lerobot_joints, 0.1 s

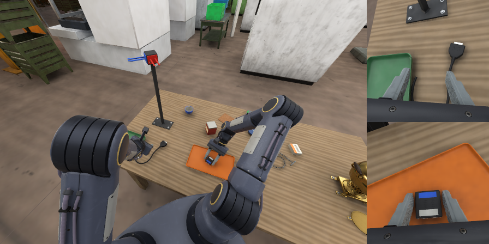R joints 51 47 14 100 -8 60 34, 317 -317 22, -28 60 -74, 91 42 0, 46. L joints -55 54 -40 116 144 17 14, 512 0 126, 60 -26 -76, -70 -63 -33, 58. Torso joints 510. Base. Camera 46 -33 763, 62 -26 -74, -39 -92 0
{"right_j1.pos": 50.9, "right_j2.pos": 46.6, "right_j3.pos": 14.2, "right_j4.pos": 99.5, "right_j5.pos": -7.5, "right_j6.pos": 59.9, "right_j7.pos": 34.5, "right_grip.pos": 42, "left_j1.pos": -54.6, "left_j2.pos": 53.9, "left_j3.pos": -40.3, "left_j4.pos": 115.6, "left_j5.pos": 143.9, "left_j6.pos": 16.8, "left_j7.pos": 13.5, "left_grip.pos": 53, "t1.pos": 510.4, "forward.pos": 0.0, "left.pos": 0.0, "turn_left.pos": 0.0}

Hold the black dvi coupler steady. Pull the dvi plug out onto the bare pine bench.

{"right_j1.pos": 50.9, "right_j2.pos": 46.6, "right_j3.pos": 14.2, "right_j4.pos": 99.5, "right_j5.pos": -7.5, "right_j6.pos": 60.0, "right_j7.pos": 34.4, "right_grip.pos": 53, "left_j1.pos": -54.6, "left_j2.pos": 53.9, "left_j3.pos": -40.3, "left_j4.pos": 115.6, "left_j5.pos": 143.9, "left_j6.pos": 16.9, "left_j7.pos": 13.5, "left_grip.pos": 53, "t1.pos": 510.4, "forward.pos": 0.0, "left.pos": 0.0, "turn_left.pos": 0.0}
